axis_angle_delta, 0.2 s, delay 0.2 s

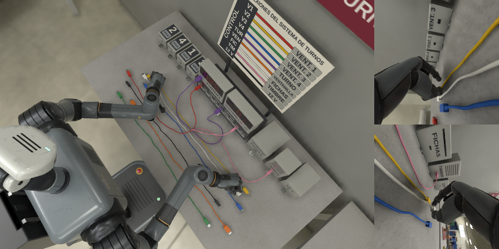R 492 -344 864, -1 -70 -71, 94 -25 23, 2, tips 14 34 123, 25 61 124, 6 45 63, -14 43 57. L 519 341 844, 0 71 -71, -93 -26 -26, 6, tips 16 -31 124, 25 -62 125, 6 -44 75, -13 -41 67. Base. Camera 289 -247 1982, 18 24 -95, 80 -60 0

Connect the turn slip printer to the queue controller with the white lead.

right position: 0.0 0.0 0.0; gripper: 0.0; thumb: 0.5 1.3 -0.4; index: -0.1 -1.3 -0.4; middle: 0.0 0.0 0.0; ring: 0.0 0.0 0.0
left position: 0.0 0.0 -0.6; rotation: -0.79 -0.20 -0.58 0.1; gripper: 0.6; thumb: 0.0 0.0 0.0; index: 0.0 0.0 0.0; middle: 0.0 0.0 0.0; ring: 0.0 0.0 0.0
base: 0.0 0.0 0.0
